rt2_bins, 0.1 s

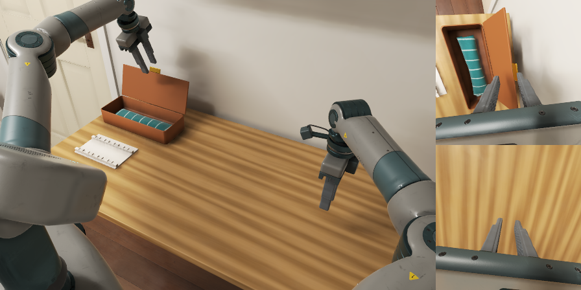R 692 1 102, 0 0 -100, 95 32 0, 29. L 637 770 224, 33 12 -94, 88 34 35, 41. Base. Camera 74 -306 778, 50 61 -61, 77 -64 -1

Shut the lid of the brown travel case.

0 128 128 128 128 128 128 197 131 129 128 129 126 128 172 128 128 128
